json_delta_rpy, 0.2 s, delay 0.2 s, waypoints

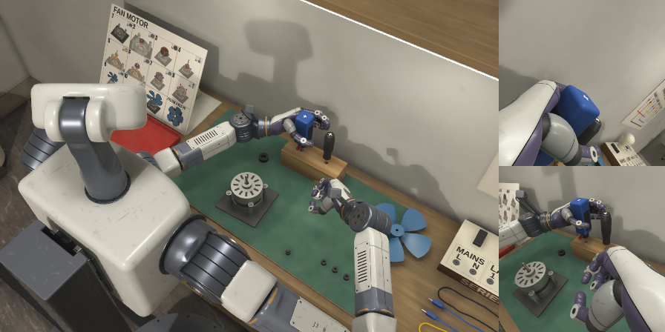R 455 -196 982, -24 66 -71, 94 35 0, 4, tips 17 33 106, 18 61 108, 6 43 74, -10 40 66, -22 39 59. L 650 -92 995, -4 -100 -6, -98 5 -21, 64, tips 15 -7 124, 21 -86 125, 5 -86 125, -13 -86 121, -27 -88 109. Base. Camera -198 -523 2085, 47 38 -80, 60 -80 -2

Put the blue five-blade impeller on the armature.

{"right": {"position": {"x": 3.8, "y": -7.7, "z": -3.3}, "grip": 0.16, "thumb": {"thumb_x": -1.0, "thumb_y": -12.0, "thumb_z": 0.0}, "index": {"index_x": -2.0, "index_y": 12.0, "index_z": 0.0}, "middle": {"middle_x": -0.1, "middle_y": 0.2, "middle_z": 0.3}, "ring": {"ring_x": -0.1, "ring_y": 0.0, "ring_z": -0.8}, "little": {"little_x": 1.0, "little_y": -0.1, "little_z": -1.6}}, "left": {"position": {"x": 0.6, "y": 9.9, "z": 0.0}, "rotation": {"roll": 0.0, "pitch": 0.1, "yaw": -0.4}, "thumb": {"thumb_x": 0.1, "thumb_y": 0.1, "thumb_z": 0.0}, "index": {"index_x": -0.5, "index_y": 0.2, "index_z": 0.0}, "middle": {"middle_x": 0.2, "middle_y": 0.4, "middle_z": 0.2}, "ring": {"ring_x": -0.1, "ring_y": 0.6, "ring_z": 0.1}, "little": {"little_x": 0.1, "little_y": -0.2, "little_z": 0.5}}, "base": {"forward": 0.1, "left": 0.4, "turn_left": 0.0}}
